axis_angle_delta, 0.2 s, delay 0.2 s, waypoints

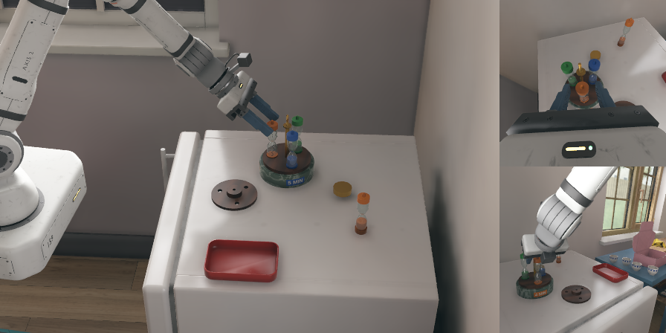R 581 283 129, 75 -4 -66, -6 -100 0, 48. Camera 843 -1229 1174, -16 78 -60, 98 19 -2

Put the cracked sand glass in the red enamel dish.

position: 0.2 0.0 -0.8; rotation: 0.06 0.27 -0.96 0.5; gripper: 4.9
